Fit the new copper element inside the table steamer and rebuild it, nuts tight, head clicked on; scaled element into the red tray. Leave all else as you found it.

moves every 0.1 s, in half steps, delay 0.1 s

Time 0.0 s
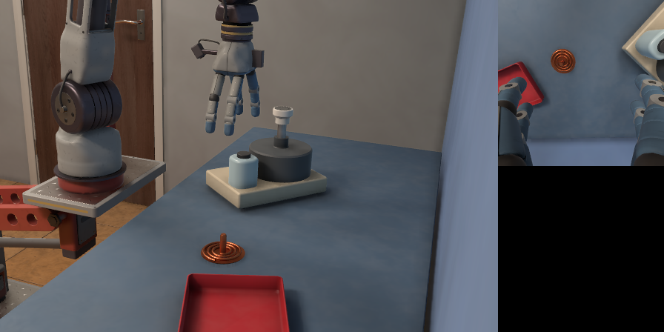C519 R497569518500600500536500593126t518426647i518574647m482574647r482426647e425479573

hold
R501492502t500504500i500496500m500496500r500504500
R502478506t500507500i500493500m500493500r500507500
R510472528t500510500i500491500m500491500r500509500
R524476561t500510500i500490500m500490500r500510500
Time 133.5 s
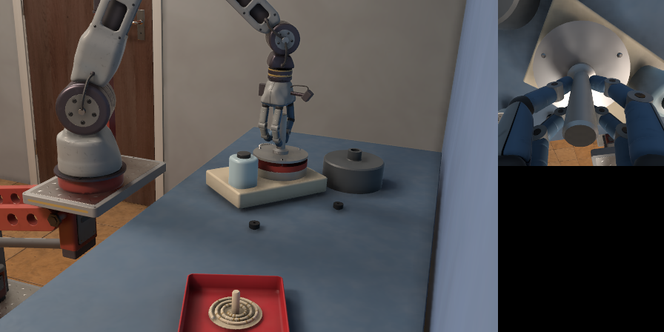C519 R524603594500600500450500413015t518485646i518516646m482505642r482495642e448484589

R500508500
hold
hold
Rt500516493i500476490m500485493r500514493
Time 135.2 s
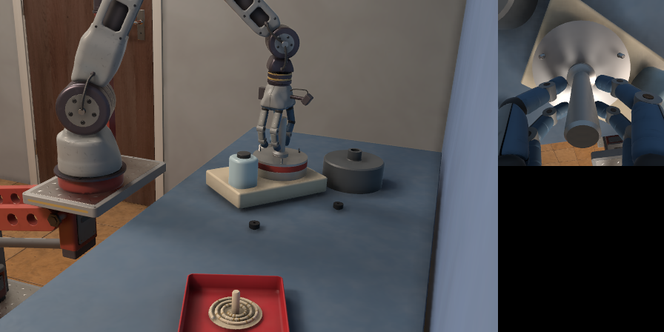C519 R524605594500600500450500413033t518476646i518525646m482522646r482478646e449485589

R500472500
R500448500
R500430500
R500418500
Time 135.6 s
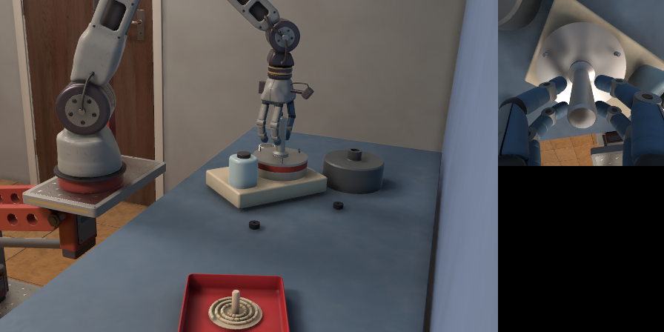C519 R524599594500600500450500413032t518476646i518524646m482524646r482477646e446484589

R497420503500496500500
R483436514500484500500
R465462526500472500500
R451508538500458500500
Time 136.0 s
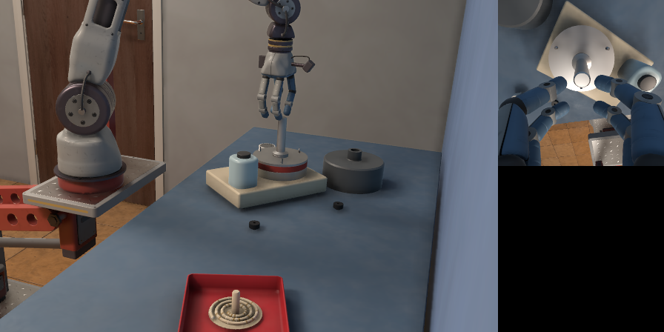C519 R523584595500600500454500411032t518476646i518524646m482524646r482477646e437481589

R443550547500448500500
R443574554500444500500
R446578557501442502500
R453580562501442502500
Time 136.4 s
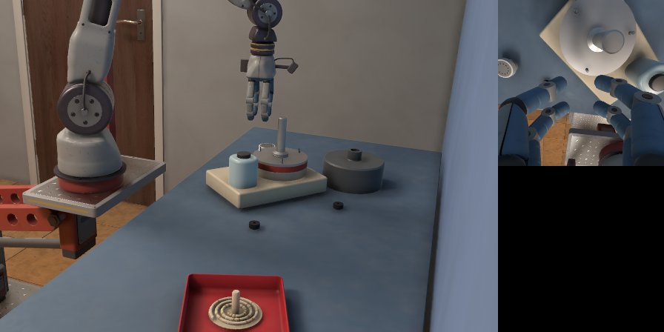C519 R512591605501600500486500401032t518476646i518524646m482524646r482477646e432479591

R459580567500442500500
R467578571500442500500
R475578570501444502500
R484578565501450502500
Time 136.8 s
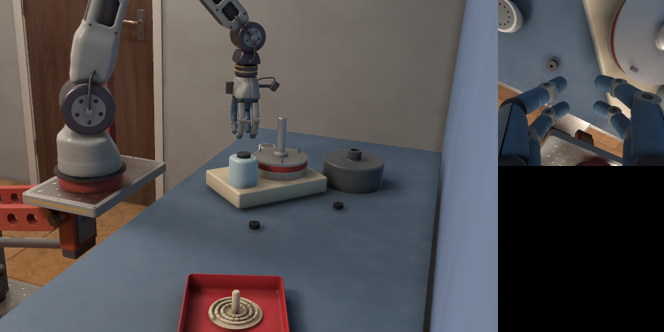C519 R504607618500600499527499404032t518476646i518524646m482524646r482477646e437481596

R487572557502458499500
R492558535502474499500
R497538515502488499500
R500520503
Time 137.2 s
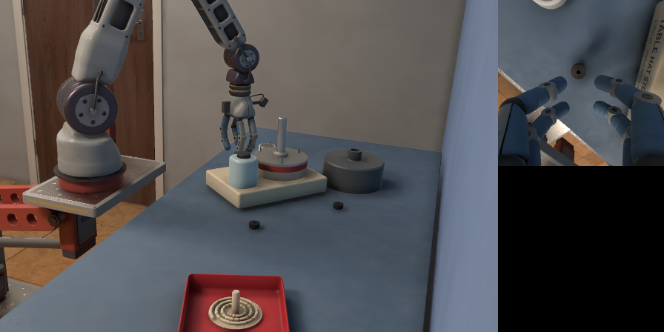C519 R501621630500600499554499416032t518476646i518524646m482524646r482477646e447485605

hold
hold
hold
R500506500501506502500i500499500m500498500r500501500
R500516503501512502500t500505499i500493498m500492498r500508498
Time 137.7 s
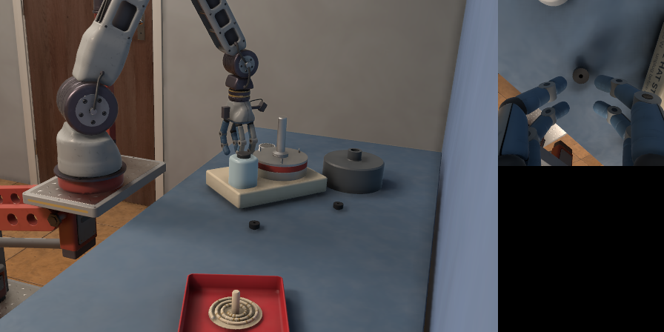C519 R501624630501600500555500416032t518476646i518524646m482524646r482477646e448486606

R500526503500512500500t501500500i500499500m500498500r500501500
R498528501500510500500t500499501i500501501m500502501r500498501
R497526500t500498501
R498518501
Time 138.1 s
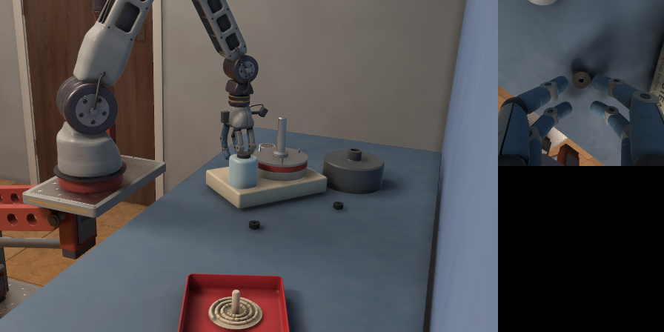C519 R501628630500600500549500413029t519477646i518522646m482520646r482479646e452488607

R500510500r500499500
hold
hold
hold
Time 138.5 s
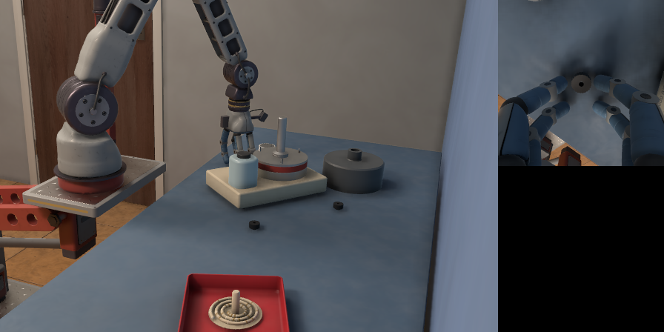C519 R501631630500600500548500412031t518476647i518523647m482523647r482477647e454489608

Rt500504500i500496500m500495500r500504500
Rt500507500i500493500m500494500r500507500
Rt500505500i500495500m500494500r500505500
Rt500505500i500495500m500494500r500505500
Rt500500499i500499500r500505500
Rt500504498i500493497m500494497r500505498
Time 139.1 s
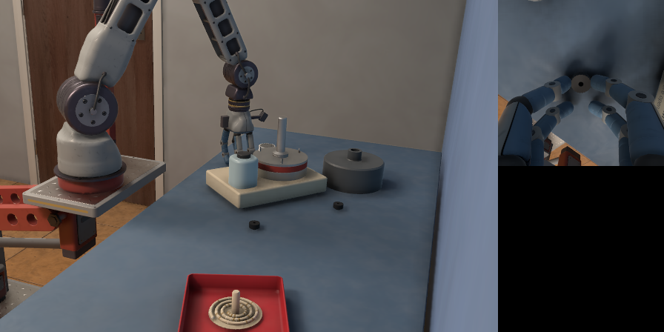C519 R501631630500600500548500412021t518482647i518519647m482516647r482482647e454489608

Rt500508497i500487495m500489495r500510496
Rt500513496i500482493m500486493r500514494
R500496500i500484494r500511495
R500486500i500483494
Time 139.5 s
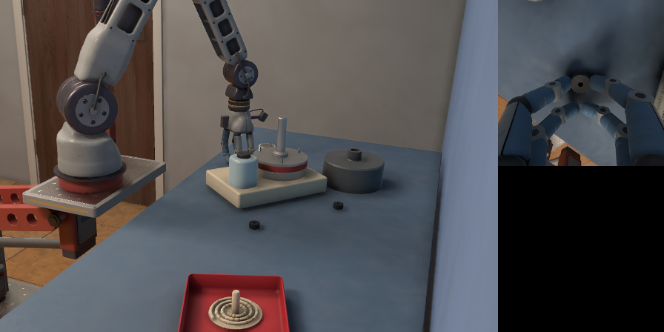C519 R501631630500600500548500412018t518483646i518517646m482506643r482492643e454489608

R502470499
R502452496m500494498
R504436483
R511422466500498500500
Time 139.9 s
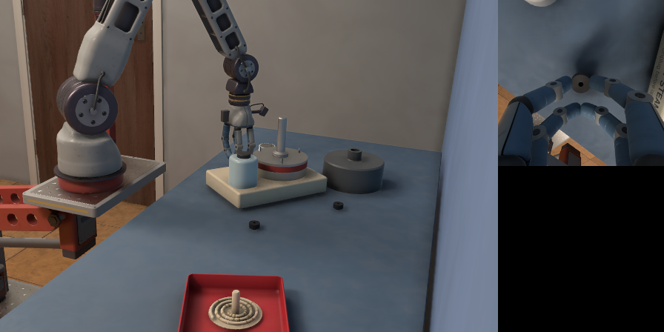C519 R501625630500600500548500412018t518483647i518517646m482505642r482493643e449487606

R518422446500496500500
R524432428498494501500
R527448416498494501500
R530458411500494500500
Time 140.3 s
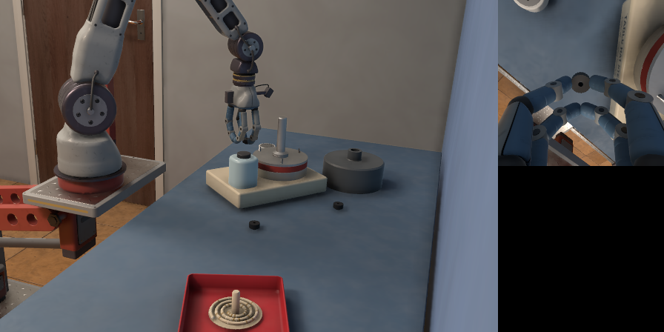C519 R504610620500600500550500413018t518483647i518517646m482505643r482493643e440482597

R529466412500494500500
R527476416498494501500
R520492437497494500500
R511512466
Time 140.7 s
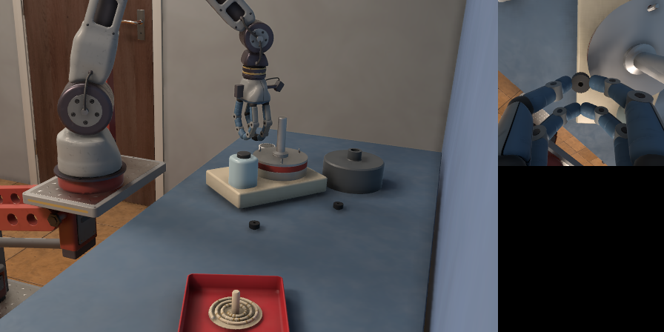C519 R509603602500600501554501416018t518483647i518517646m482505643r482493643e437481591

R504518489
R500512497
hold
hold
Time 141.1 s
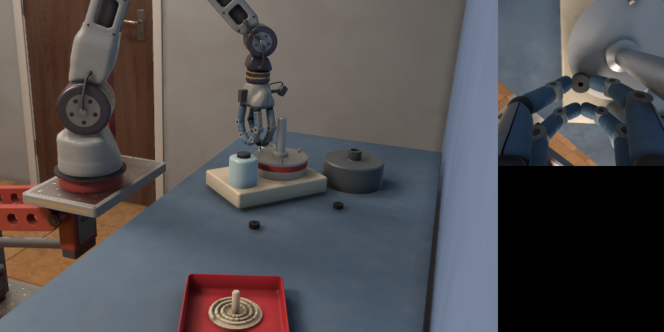C519 R511605597500600500555500416018t518483647i518517646m482505643r482493643e439481590

R501500502
hold
hold
R501500502
hold
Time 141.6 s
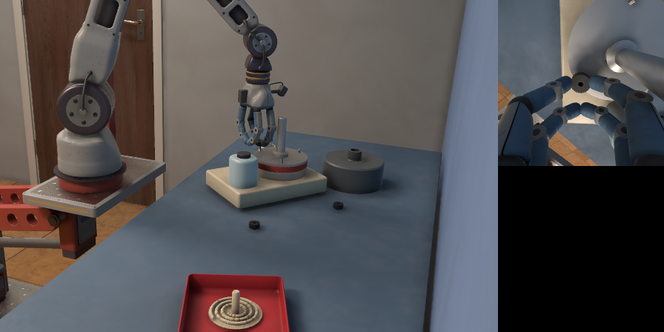C519 R511605597500600500555500416018t518483647i518517646m482505643r482493643e439481590

hold
hold
R499504498
R500508497
R500510497
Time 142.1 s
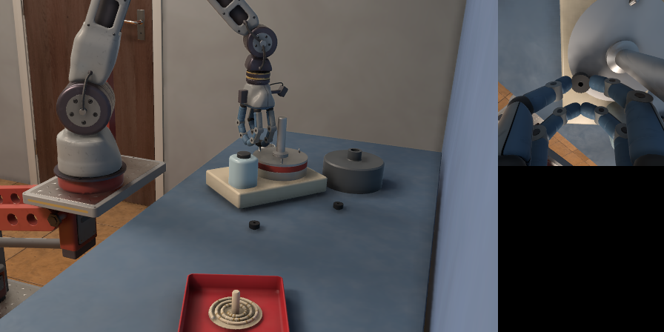C519 R511606597500600500555500416018t518483647i518517646m482505643r482493643e440481590

R500510500
hold
hold
hold
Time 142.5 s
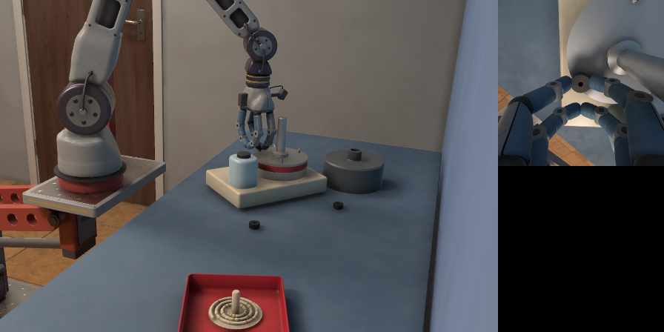C519 R511607597500600500555500416018t518483647i518517646m482505643r482493643e441482590

hold
hold
hold
R499500498
hold
